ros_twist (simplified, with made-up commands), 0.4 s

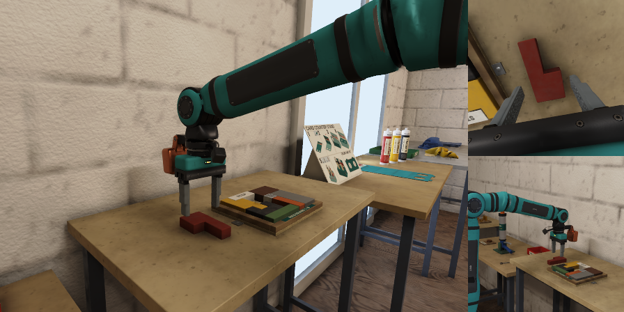R 625 -4 909, 0 0 -100, 9 100 0, 75. Camera 187 400 1132, 64 -75 -17, -76 -65 3

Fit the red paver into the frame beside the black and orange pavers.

twist: {linear: {x: 0.000, y: 0.000, z: -0.028}, angular: {x: 0.00, y: 0.00, z: 0.00}}
gripper: {position: 0.075}
